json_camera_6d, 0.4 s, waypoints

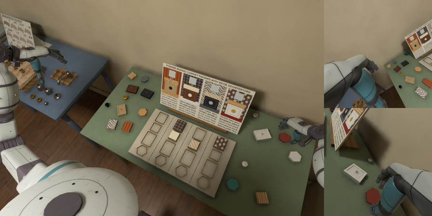R 689 144 1101, 12 52 84, -20 -82 54, 70, tips 21 12 153, 34 103 155, 9 103 155. L -533 -184 976, 12 52 84, -49 77 -41, 119, tips 21 14 152, 34 -129 154, 9 -130 154. Base. Camera 1143, -13 -52 -84
{"right": {"position": [0.689, 0.144, 1.101], "rotation": [-0.973, 0.230, -0.006, -0.197, -0.820, 0.538], "gripper": 0.070, "thumb": [0.021, 0.012, 0.153], "index": [0.034, 0.103, 0.155], "middle": [0.009, 0.103, 0.155]}, "left": {"position": [-0.533, -0.184, 0.976], "rotation": [0.865, 0.362, -0.349, -0.487, 0.773, -0.406], "gripper": 0.119, "thumb": [0.021, 0.014, 0.152], "index": [0.034, -0.129, 0.154], "middle": [0.009, -0.130, 0.154]}, "base": [0.000, 0.000, 0.000]}

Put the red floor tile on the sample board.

{"right": {"position": [0.692, 0.159, 1.124], "rotation": [-0.971, 0.240, -0.007, -0.206, -0.818, 0.536], "gripper": 0.070, "thumb": [0.021, 0.012, 0.153], "index": [0.034, 0.103, 0.155], "middle": [0.009, 0.103, 0.155]}, "left": {"position": [-0.533, -0.183, 0.975], "rotation": [0.865, 0.362, -0.349, -0.487, 0.773, -0.406], "gripper": 0.119, "thumb": [0.021, 0.014, 0.152], "index": [0.033, -0.130, 0.154], "middle": [0.009, -0.130, 0.154]}, "base": [0.000, 0.000, 0.000]}
